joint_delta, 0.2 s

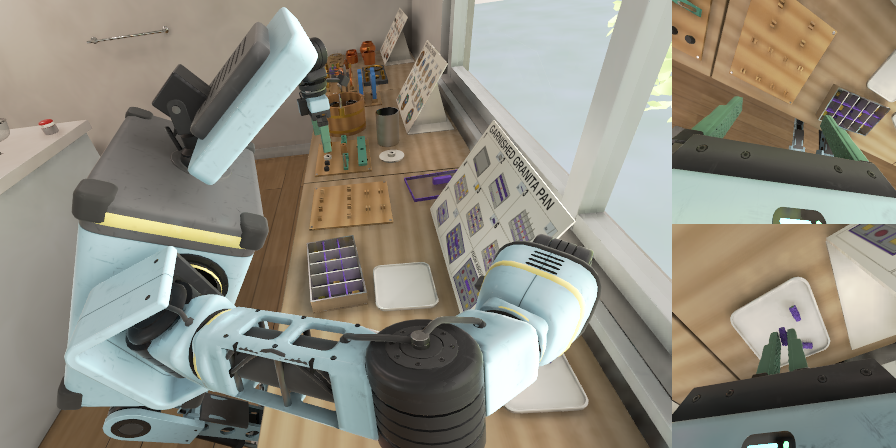R joints 139 43 -119 82 -75 75 63, 595 -315 64, 0 1 -100, 49 87 1, 11. L joints 155 65 -94 121 -64 105 -121, 391 301 257, 1 0 -100, 0 -100 0, 110. Torso joints 341. Base. Camera 254 -605 659, 12 79 -60, 96 -24 -13

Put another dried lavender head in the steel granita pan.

R532519505594491510549498 B500500500
